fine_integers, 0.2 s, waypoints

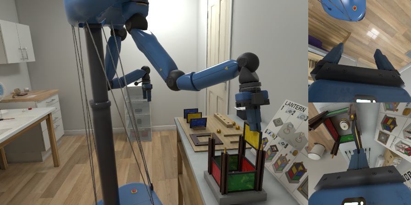R 304 -784 244, -7 -30 -95, 96 -28 2, 5. L 271 244 148, 0 0 -100, 0 100 0, 94. Base. Camera -248 -1283 512, 34 91 -24, 93 -36 -5
30371,-78438,24428,23411,17423,-3552,490,27088,24401,14810,71,31405,-17,9400,0,0,0

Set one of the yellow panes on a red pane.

30038,-78397,22872,23388,17402,-3574,0,27086,24426,14823,68,31316,-7,9400,6,0,2
